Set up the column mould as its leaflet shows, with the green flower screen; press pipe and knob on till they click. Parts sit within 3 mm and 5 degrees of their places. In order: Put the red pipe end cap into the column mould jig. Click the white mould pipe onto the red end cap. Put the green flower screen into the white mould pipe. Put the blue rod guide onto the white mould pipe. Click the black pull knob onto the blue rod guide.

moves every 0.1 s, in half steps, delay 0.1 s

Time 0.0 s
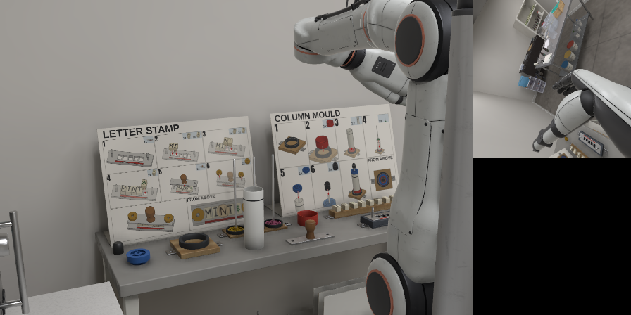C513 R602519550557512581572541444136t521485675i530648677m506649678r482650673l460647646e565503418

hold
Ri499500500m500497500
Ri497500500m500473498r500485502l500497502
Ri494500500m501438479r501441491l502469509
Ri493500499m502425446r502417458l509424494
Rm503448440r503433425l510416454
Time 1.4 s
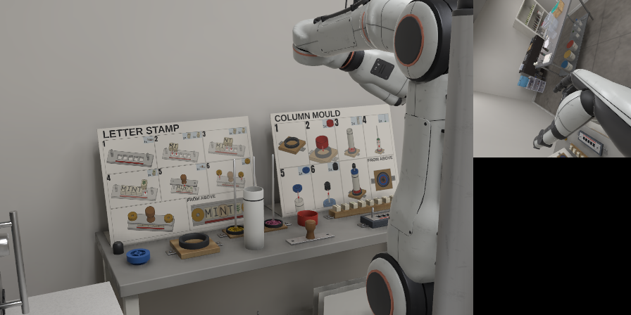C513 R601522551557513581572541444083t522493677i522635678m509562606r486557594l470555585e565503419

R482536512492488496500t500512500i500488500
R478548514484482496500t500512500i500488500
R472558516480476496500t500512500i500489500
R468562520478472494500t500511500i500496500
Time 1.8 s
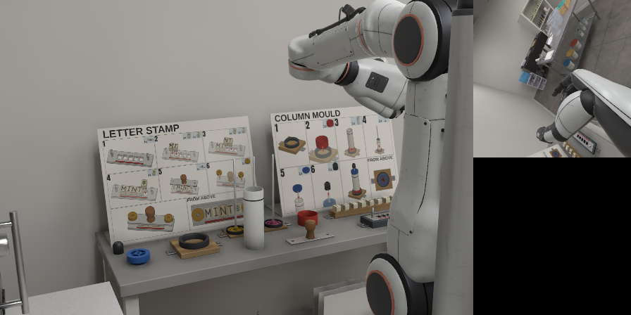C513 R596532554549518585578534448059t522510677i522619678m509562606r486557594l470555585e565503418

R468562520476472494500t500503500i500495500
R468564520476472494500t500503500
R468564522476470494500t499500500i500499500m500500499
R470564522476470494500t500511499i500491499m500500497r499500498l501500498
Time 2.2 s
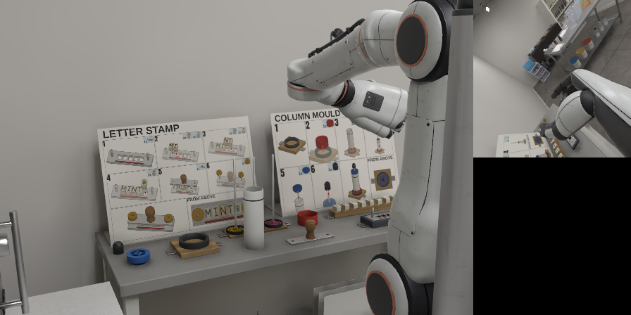C513 R589545559534529589588523459050t522516677i522614678m509562606r486557594l470555585e565503418

R470564522476470494500t500502500i499500500m500500499r499500500l501500500
R468564522476472494500t500507500i500494500r500500499l500500499
R468562522476472494500t500497500i500504500m500500502r500500501l500500501
R466564522476470494500i500503500m500500501
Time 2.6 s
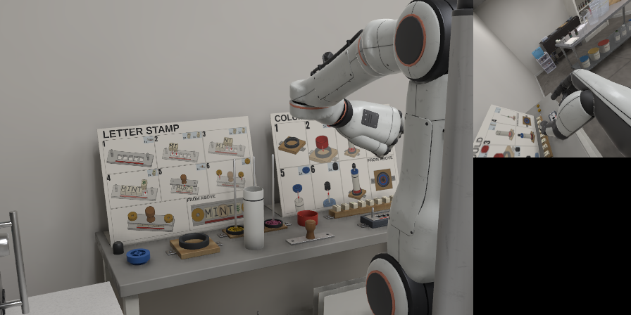C513 R581561564515545588597511477041t521523676i522609678m509562605r486557593l470555584e564503420

R466564522476470494500
R468562524476472494500
R468564524476472494500
R466566524476470494500
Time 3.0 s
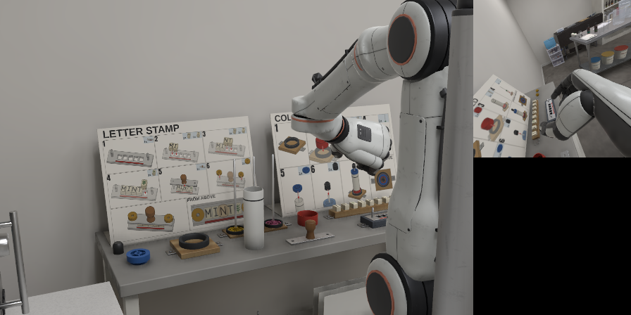C513 R572577570500560580600504497046t521520676i521613678m509562605r486557594l470555585e563503425

R468562524478472494500
R466562524478472494500
R466562526478472494500
R470560526478472496500
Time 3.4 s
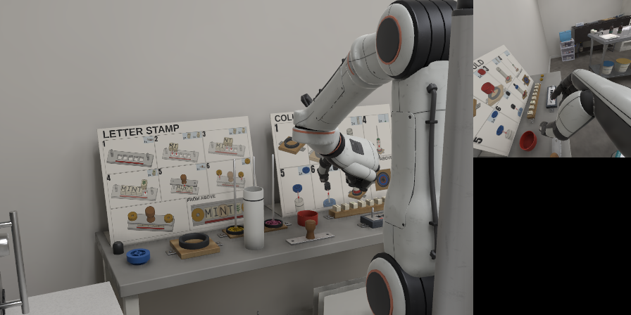C513 R564592574488573567598500518046t521520676i521613678m509562605r486557594l470555585e561503433

R476550524482478496500
R480538522486482496500
R484528518492488498500
R488526516496494500500
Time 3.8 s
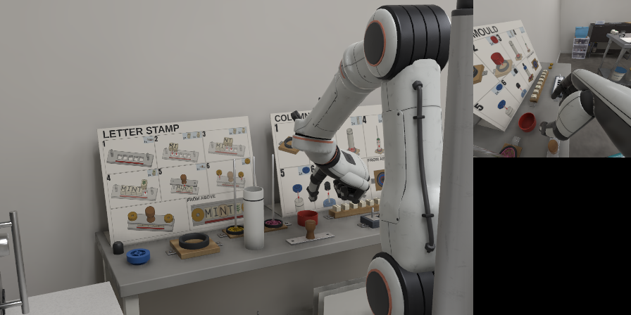C513 R558603579481581555594500533046t521520676i521613678m509562605r486557594l470555585e559505441

R490520514
R494512510
R498506504
hold
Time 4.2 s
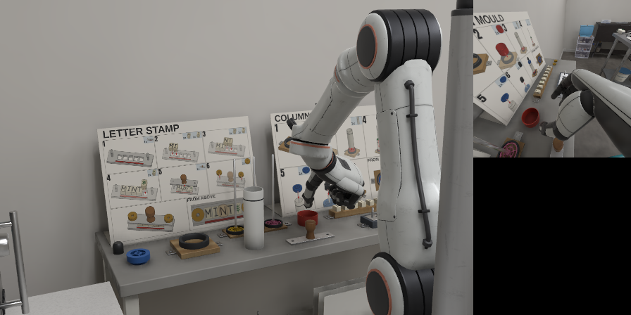C513 R556607582480582554594500534046t521520676i521613678m509562605r486557594l470555585e558506445

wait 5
R500498498
hold
hold
R500498498
hold
hold
R496506506
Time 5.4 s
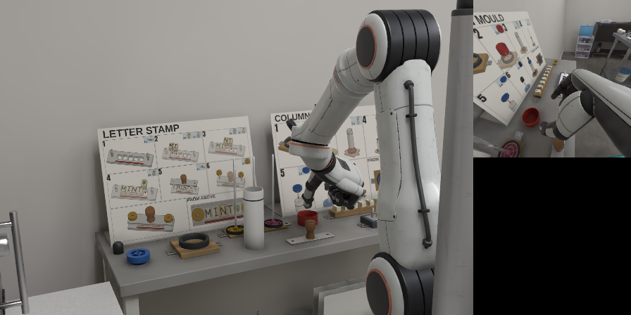C513 R556607582480582554594500534046t521520676i521613678m509562605r486557594l470555585e559505445

R488514514
R478526528500498500500
R474532536500496500500
R476534536
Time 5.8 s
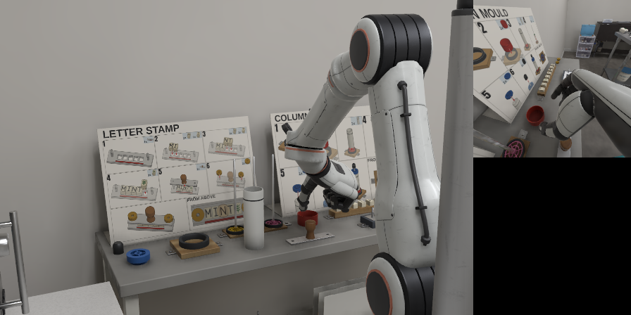C513 R552612588479582553593501536046t521520676i521613678m509562605r486557594l470555585e556508453

R482528530
R486528526
R490526524t500504500i500497500
R492520520t500506500i500495500
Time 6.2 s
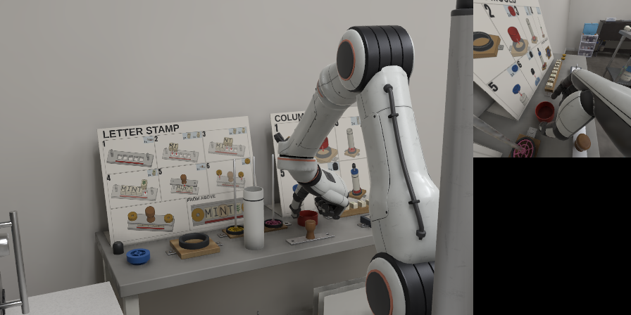C513 R549618594479582553593501536046t521520676i521613678m509562605r486557594l470555585e554511460

R494514514i500495500
Rm500500499r500500499
R500500500t500505500i500495500m500500496r500501496l501501497
Rt500500501i500499500m500501500r500501500l501500500
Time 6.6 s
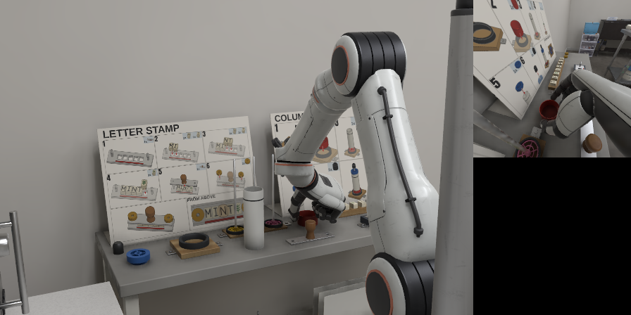C513 R548621596479582553593501536038t521525676i522608678m509562605r486557593l470555584e553513464

Rt500500501m500500502r500500502
Rt500501500i500498500r500500502
Rt500506500i500495500
Rt500507500i500495500
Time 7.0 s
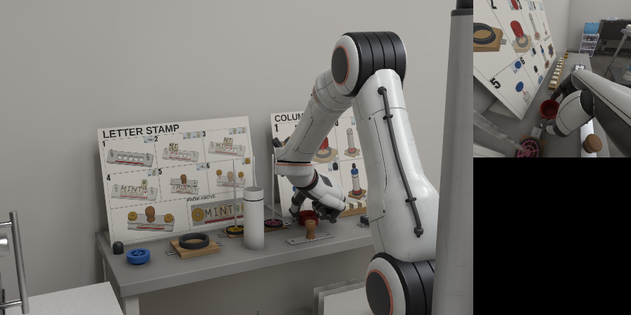C513 R548621596479582554593500536035t521527677i522605678m509561605r486557594l470555585e553513464

Rt500501500i500499500
Rt500503499i500495499m500500498r500500499l500500499
Rt500504499i500494499m500500495r500500496l500500496
Rt500506499i500494499r500500496
Rm500500495r500500496l501501496
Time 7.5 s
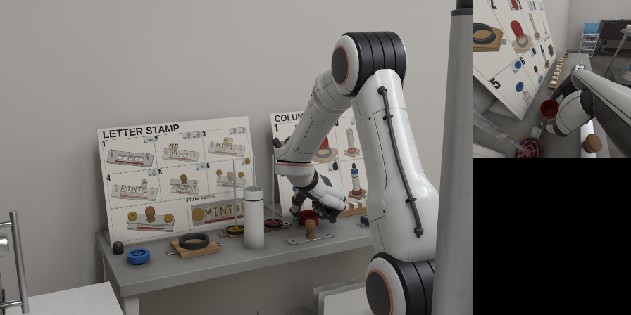C513 R548621596479582554593500536032t521529677i521603678m509562602r486557591l470556582e553513464

Rt501506499m500500496r500500496l501501496
Rm500500496r500501496
Rm500501496l500501497
Rr499502498
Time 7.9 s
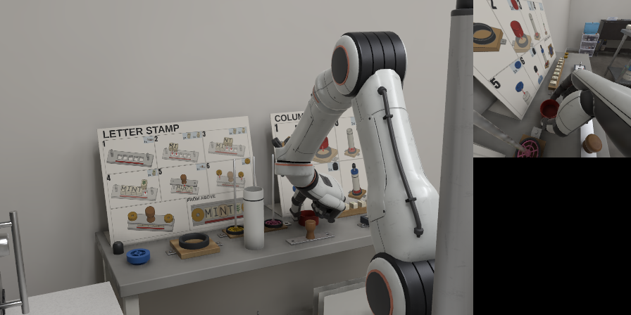C513 R548621596479582554593500536031t521530677i521603678m509562596r486557586l470557577e553513464

R500488498
R498472496
R490446486500498500500
R484424474500496500500
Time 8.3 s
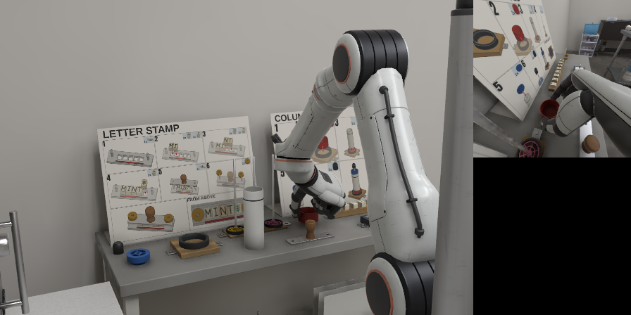C513 R547615595478582554593500537032t521530677i521603678m509563594r486559585l469558576e554511460

R476410462500496500500
R468408454500496500500
R458410448500494500500
R454416444498494500500
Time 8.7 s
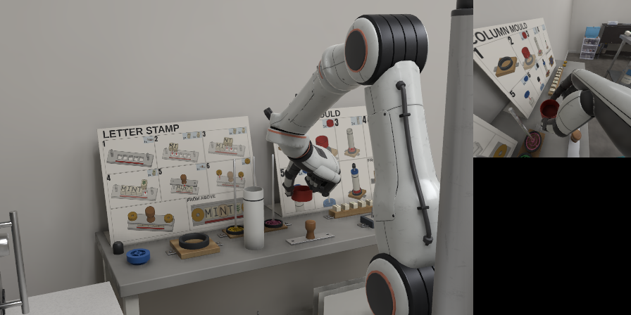C513 R540596586477581554592500540032t521530677i521603678m509563594r486559585l469558576e556506445

R450418442498494500500
R444422438498494500500
R438432438498494500500
R432440438498494500500
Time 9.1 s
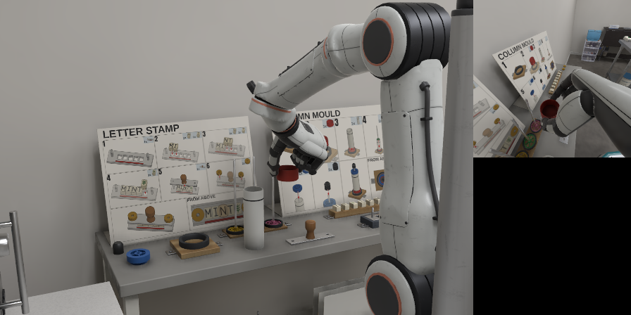C513 R528579573476581553590499543032t521530677i521603678m509563594r486559585l469557576e559503432

R424452438498494500500
R418466438498494502500
R410488438498492502500t499505499r500501499
R410510440498492500500
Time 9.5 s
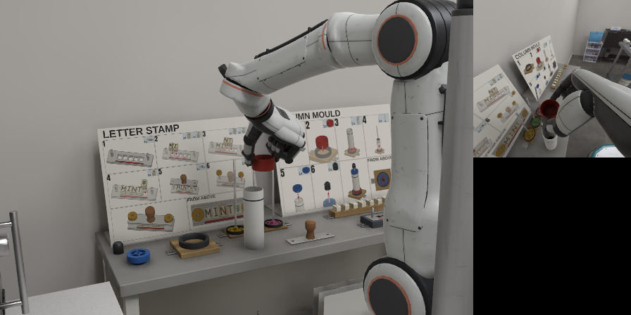C513 R513572561474581552589500546032t521530677i521603678m509563594r486559585l469557576e561503428

R418536444498494500500
R424558448500494502500
R434574454500492502500
R442586456498492502500
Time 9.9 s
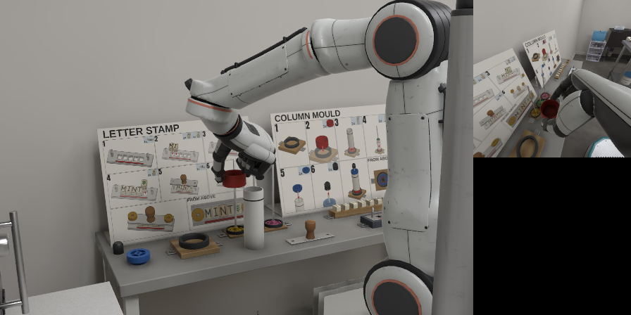C513 R495581549472581551587499549032t520530676i521603678m509563594r486559584l469557576e559503429

R454584464498494502500
R462580472
R472560484498496500500
R482544492
